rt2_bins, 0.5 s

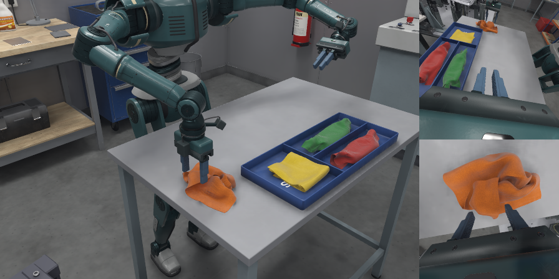R 508 -322 56, 0 0 -100, 100 -1 0, 68. L 471 313 208, 2 -87 -50, -100 -1 -2, 15. Base. Camera 1197 -885 665, -65 58 -49, 68 74 -2

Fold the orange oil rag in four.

0 128 128 118 128 128 128 97 128 128 128 128 128 128 220 128 128 128
